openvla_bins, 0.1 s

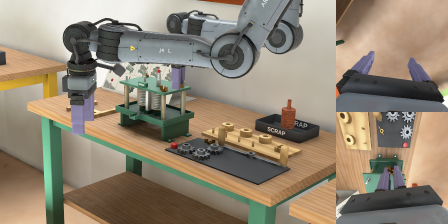R 34 -92 1897, -2 95 30, -53 24 -81, 14. L -206 25 1364, -2 96 29, -9 29 -95, 94. Camera 673, 2 -96 -29

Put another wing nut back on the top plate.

112 120 139 128 124 127 0 128 128 128 128 128 128 255
